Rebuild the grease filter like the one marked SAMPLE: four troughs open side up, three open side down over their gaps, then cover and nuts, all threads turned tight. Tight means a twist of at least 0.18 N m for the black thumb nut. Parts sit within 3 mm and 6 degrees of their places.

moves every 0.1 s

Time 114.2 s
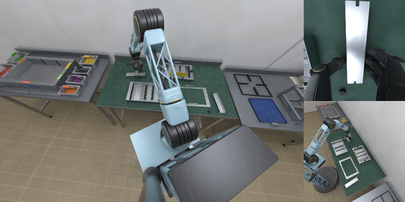C559 R459707456500600501506499600048t500467676i530545679m500538679r470543678e492559378

Rt500498500i500503500m500501500r500503500
R499500500t500495500i500505500m500505500r500505500
Ri500503500m500505500r500505500
R500500500t500497500i500501500m500505500r500503500
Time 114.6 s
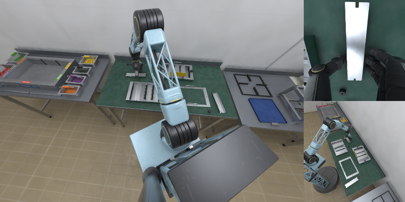C559 R459707456500600501506499600053t500464676i530548679m500540679r470547679e492559378

Rt500499500i500499500m500502500r500501500
Ri500498500
R500499500i500497500
Ri500497500m500499500
R500498500t500498500i500497500m500500499r500499500
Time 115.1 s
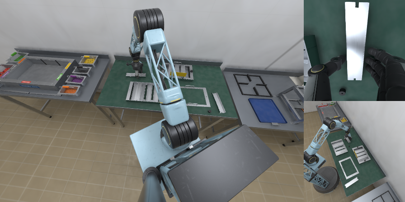C559 R459707456500600501506499600057t500462676i530546679m500543679r470548679e492559378

R497498500t500495500i500496500r500498500
R492499500r500497500
R484500500t500496500i500497499m500499500r500497499
R476500501r500497499
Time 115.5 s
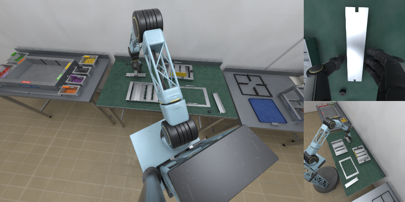C559 R457707456500600500506500600061t500458675i530543679m500542678r470546679e490559378

R471500501i500499500r500497500
R471500502r500497500
R476500501
R483500501
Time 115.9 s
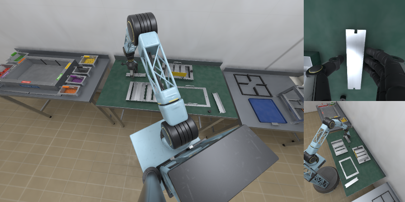C559 R446707457500600500506500600061t500457675i530542678m500541678r470543678e484562378

R491500500
hold
R499499500
hold
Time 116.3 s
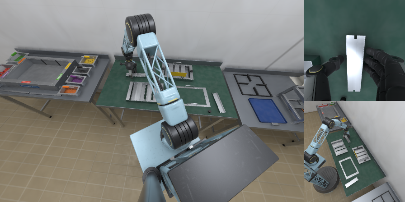C559 R443707457500600500506500600061t500457675i530542678m500541678r470542678e483563377

hold
R500500500
hold
R501500500
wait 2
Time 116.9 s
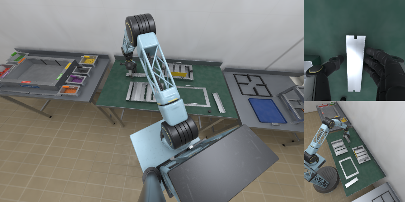C559 R443707457500600500506500600061t500457675i530542678m500541678r470542678e483563377

hold
R500500502500498500500t500503500i500496500m500497500r500497500
R500500503500497500500t500504500i500495500m500495500r500493500
Rt500505500i500495500r500495500
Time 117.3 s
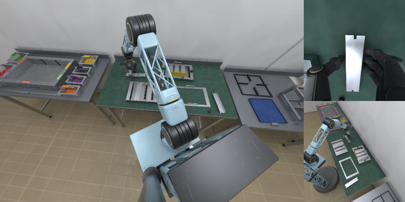C559 R443707458500600500504500600056t500459676i530538678m500538678r470538678e483564378

Rt500504500i500495500m500495500r500495500
Rt500504500i500495500m500495500r500495500
Rt500504500i500496500
Rt500507499i500496499
Rt500515496i500492498m500493498r500493498
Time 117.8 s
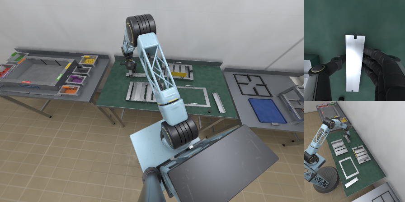C559 R443707458500600500503500600047t500464676i530533678m500534678r470534678e483564378

R500499500t500522493i500489497m500489497r500489497
R500497500t500518495i500490498m500490498r500490498
R500492500i500490498
R500486499t500516496
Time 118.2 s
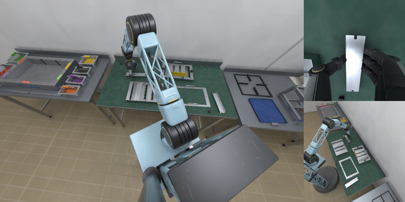C559 R443706458500600500503500600045t500465675i530533678m500533678r470533678e483563377

R500480500t500515496i500491498m500491498r500491498
R500477500m500492498
R500483500t500514497i500492498r500492498
hold
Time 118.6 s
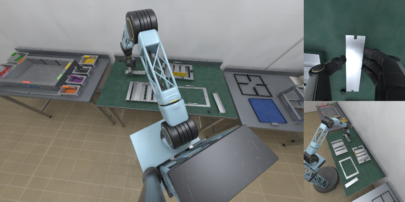C559 R443698458500600501504499600045t500465675i530533678m500533678r470533678e485558375

Rt500513497
Rm500493499
hold
hold
R502495496500496500500t500513497i500493499r500493499
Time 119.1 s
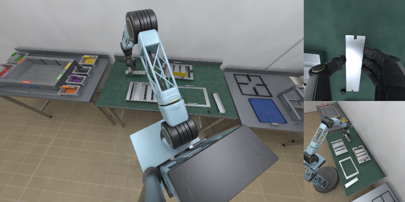C559 R443698458500600500503500600045t500465675i530533678m500533678r470533678e485559375

R505491492500492500500
R509487485500488500500
R512488480500486500500t500512497
R514490474499483500500
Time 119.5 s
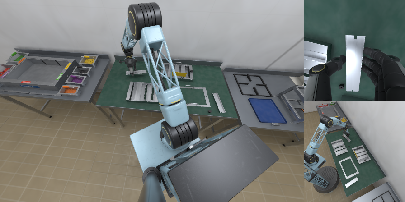C559 R446694451500600501486499599045t500465675i530533678m500533678r470533678e488552372

R516492471499481500500t500511498i500494499m500494499
R517495469499480501500
R517497468499481501500r500494499
R517498469499481500500
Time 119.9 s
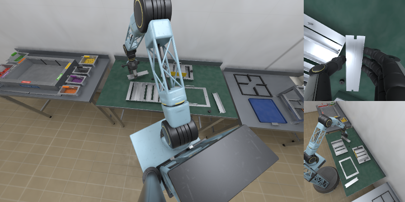C559 R452692440499600500463500593045t500464676i530533678m500533678r470533678e496544367

R517499469499481500500e521484491
R516500469499480500500t500510498m500495499
R518499469499480501500t500509498i500495499
R517499469499481501500r500495498
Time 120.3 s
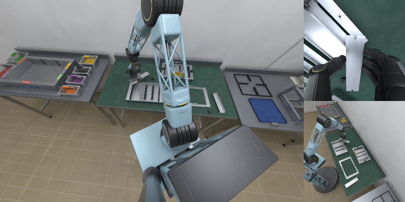C559 R458692428498600499439500579046t500464676i530533678m500533678r470533678e504538363

R517499468499481500500
R517500469499481500500
R517500469499480500500r500495499
R517499469499480500500t500510498
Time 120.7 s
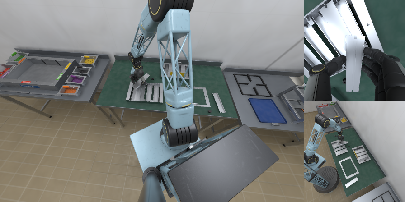C559 R465692415498600498420500560046t500464676i530533678m500533678r470533678e510532359

R517499469499480500500r500494499
R516499468499481500500
R517500469499481500500
R517500469499481500500
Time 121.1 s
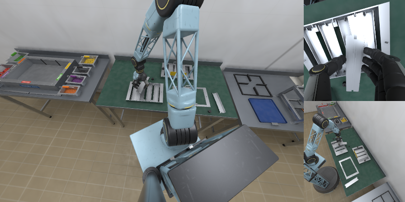C559 R472692402499600497407500536046t500464676i530533678m500533678r470533678e516528354

R517500471499481500500
R515501474499483500500
R512502478499486500500
R509504482499491500500
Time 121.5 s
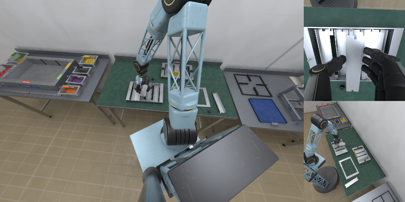C559 R478692392499600496401500513046t500464676i530533678m500533678r470533678e520525350

R508505485
R506504490
R504503493
R502502497
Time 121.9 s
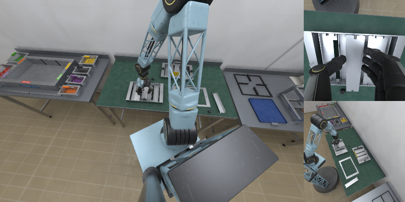C559 R480694387500600495400500509046t500464676i530533678m500533678r470533678e521524350

hold
R500500500
R500499500500499500500
hold
R500500500
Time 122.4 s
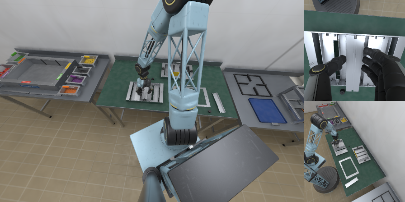C559 R480694387500600495400500509046t500464676i530533678m500533678r470533678e521524350

hold
hold
hold
R500502499
R499504499
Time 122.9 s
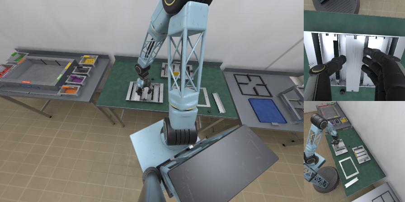C559 R480694387500600495400500508046t500464676i530533678m500533678r470533678e521524350

R499507499
R500507500
R500506502
R500504504
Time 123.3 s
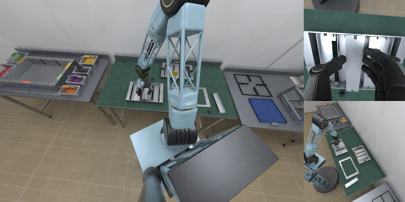C559 R480697387500600495400500508046t500464676i530533678m500533678r470533678e519526352

R500504503501500500500
R501505501502500500500
R501507500503500500500
R500509499504500500500
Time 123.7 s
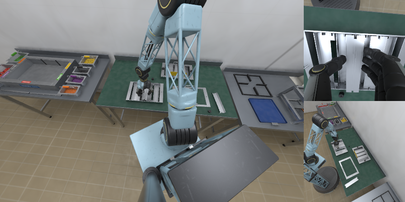C559 R480699387500600497400500508046t500464676i530533678m500533678r470533678e517527353

R500509499
R500507499502500500500
R501506500
R500505499
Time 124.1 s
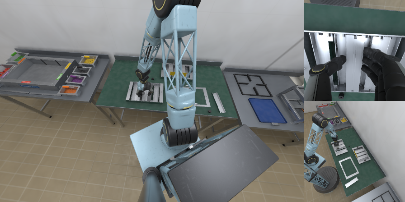C559 R480703387500600500400500508046t500464676i530533678m500533678r470533678e514528354

hold
R500501500
hold
hold
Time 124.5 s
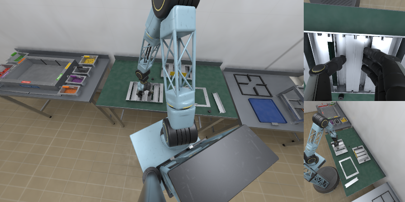C559 R480703387500600500400500509046t500464676i530533678m500533678r470533678e513528354

hold
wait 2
Rt500509498r500495499
R500500500t500504499i500498499m500498499r500498499
R501500500t500499500i500501500m500501500r500501500
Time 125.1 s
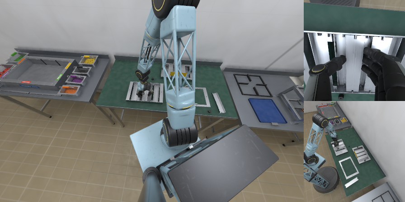C559 R480703387500600500400500509046t500464676i530533678m500533678r470533678e513528354

hold
Ri500501500m500501500r500501500
Rt500499500i500501500m500501500r500501500
Rt500498500i500502500m500502500r500502500
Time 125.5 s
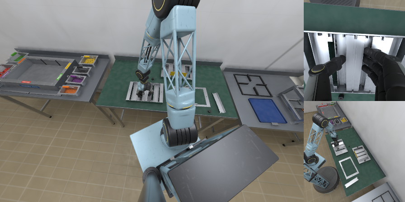C559 R480704387500600500400500508049t500463676i530535678m500535678r470535678e513528354

Rt500494500i500506500m500506500r500506500
Ri500507500m500507500r500507500
Rt500496500i500505500m500505500r500505500
Ri500502500m500502500r500502500
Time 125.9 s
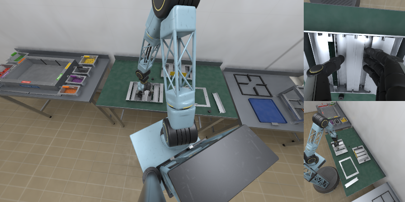C559 R480703387500600500400500508058t500458676i530540678m500540678r470540678e513528354

hold
R501500500
R502499500
R503498500
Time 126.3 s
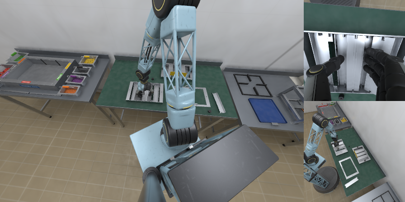C559 R481703387500600500400500508060t500458676i530541678m500541678r470541678e513528354

R502494500
R501490500
R500484499
R500479499
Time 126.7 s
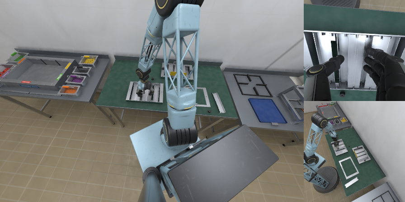C559 R481700387500600500400500508060t500458676i530541678m500541678r470541678e516526351

R508476499
R520476499
R536481498
R549488497500499500500
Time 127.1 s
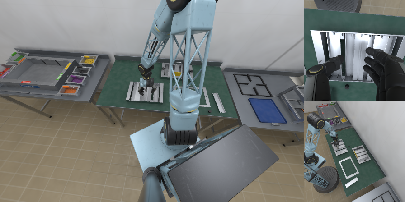C559 R488690386500600501400500508060t500458676i530541678m500541678r470541678e524520343

R557494497
R559498496499499500500
R559499496499499499500
R559500497500499499500
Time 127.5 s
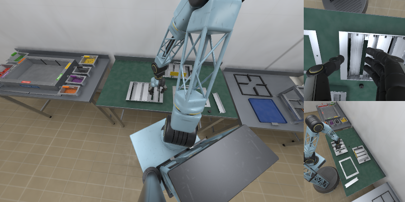C559 R511689385500600500400500507060t500458676i530541678m500541678r470541678e537517337

R560500497500499499500
R561500496500499500500
R560500497
R559499497500499499500e533501487
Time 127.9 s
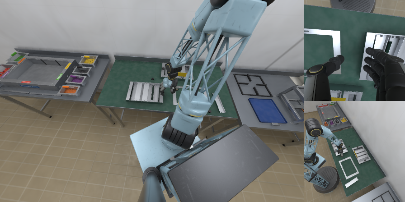C559 R536689383499600500400499505060t500458676i530541678m500541678r470541678e549516332

R559500497500499499500e532502487
R560500497500499499500
R560500497500499500500
R559499497500499499500
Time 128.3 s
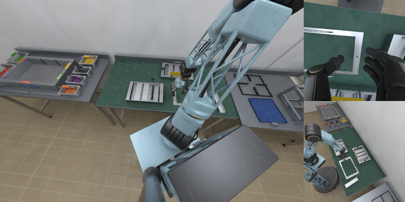C559 R559689382499600500400499504060t500458676i530541678m500541678r470541678e563517327

R560499496500499499500
R559500497500499499500
R559500497
R559500497500499499500
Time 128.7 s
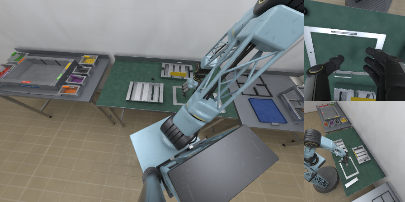C559 R583689380500600500400500502060t500458676i530541678m500541678r470541678e575520322

R560499497
R560500496500498500500
R560500497
R559500497
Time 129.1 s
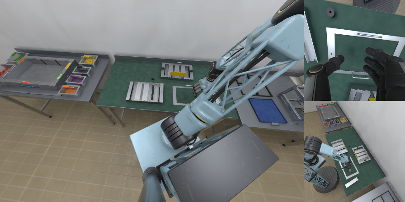C559 R608689378499600500400499500060t500458676i530541678m500541678r470541678e587524316

R559500497500499499500
R559500497
R560502497501499499500
R559504497501499499500
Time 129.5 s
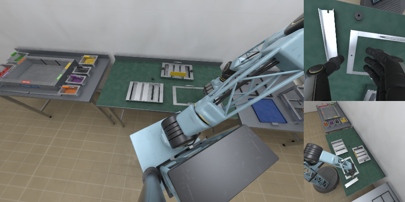C559 R631689377499600500400499499060t500458676i530541678m500541678r470541678e598530312

R552509497
R544513498500499499500e527520497
R532515499
R523513498
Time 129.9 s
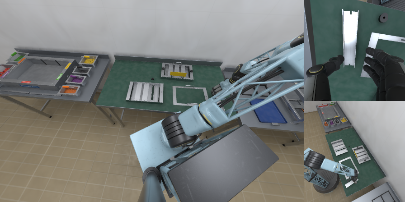C559 R650694375499600500400499498060t500457676i530541678m500541678r470541678e609538310

R514510499
R508506500
R504504500
R502501500
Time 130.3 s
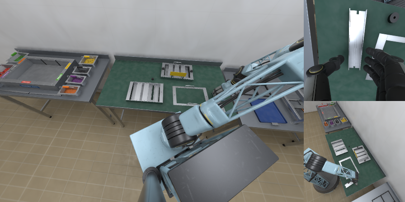C559 R654697375500600500400500498060t500457676i530541678m500541678r470541678e612541311

hold
hold
hold
R498504508
R498509516
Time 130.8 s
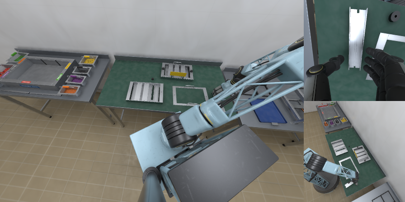C559 R654697376500600500400500498060t500457676i530541678m500541678r470541678e612541311

R497513523
R498514524
R497513523
R498514521
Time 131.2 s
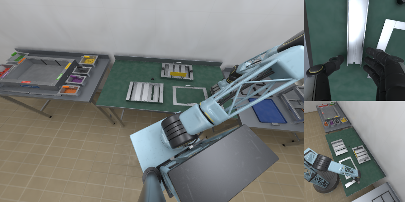C559 R653703386500600500400500498060t500457676i530541678m500541678r470541678e615547319

R499513517
R500511512
R500509507
R500507503
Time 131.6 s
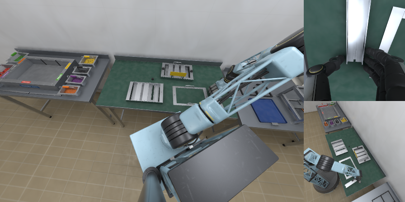C559 R653708391500600500400500498060t500457676i530541678m500541678r470541678e616551324

R499504502
R499502501
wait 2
R499501501t500503500i500497500m500497500r500497500
Rt500505500i500495500m500495500r500495500
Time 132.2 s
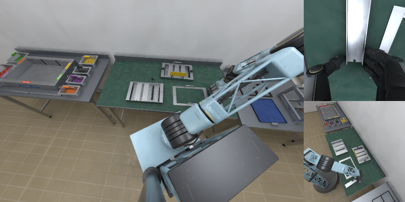C559 R653708391500600500400500498059t500458676i530540678m500540678r470540678e616552324

hold
Rt500505500i500495500m500495500r500495500
R500501499t500505500i500495500m500495500r500495500
Rt500505500i500495500m500495500r500495500
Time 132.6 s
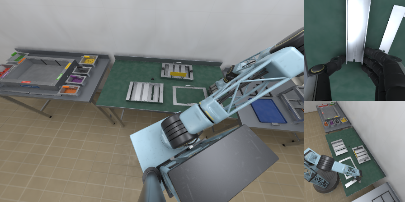C559 R653708391500600500400500498049t500462676i530535678m500535678r470534678e616551324

Rt500505500i500495500m500495500
R500500500t500510498i500495499m500495499r500496499
R500499500t500520494i500490497m500490497r500492497
R500496500t500523492i500489497m500488497r500490497
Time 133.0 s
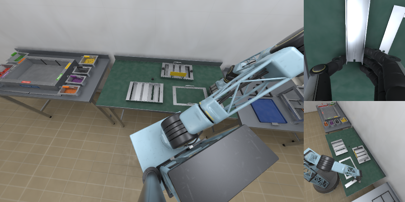C559 R653708391500600500400500498045t500467675i530534678m500534678r470527676e616551324

R499491500t500518494m500489497r500494498
R499488500t500516495i500487497m500486497r500497500
R500491500t500514497i500488498r500500501
Rt500512497m500487497
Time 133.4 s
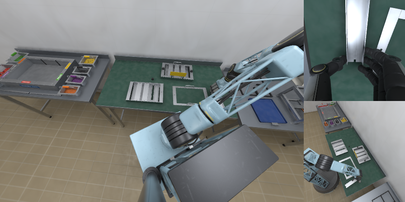C559 R653704391500600500400500498045t500467675i530535678m500535678r470523676e615549323

R500499499t500511498i500489498m500488498r500501501
Rt500511498i500490498m500489498r500502501
Rt500510498i500491498m500490498
Rt500509498i500492498m500491498r500502500
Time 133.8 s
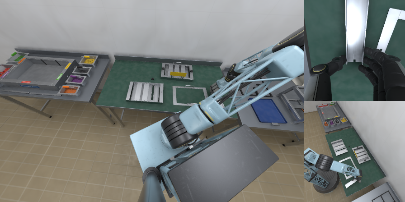C559 R653704391500600500400500498045t500466676i530534678m500534678r470525677e615549322

Ri500511500r500512502
Rt500509498i500514500r500515502
Ri500514500r500514501
Rt500508498i500508500r500511500
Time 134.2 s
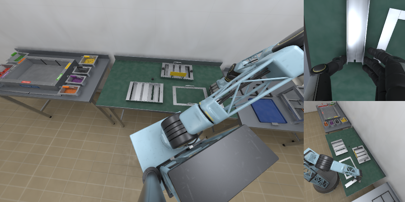C559 R653704391500600500400500498045t500467676i530547679m500535678r470539678e615549322

Ri500499500
hold
Ri500496500
hold
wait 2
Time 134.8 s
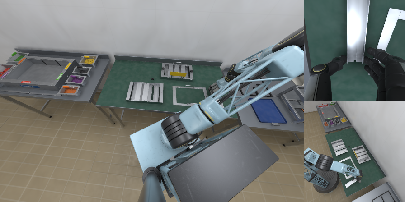C559 R653704391500600500400500498045t500467676i530544679m500535678r470544678e615549323

R500488503
R500476507
R500462513
R499455517
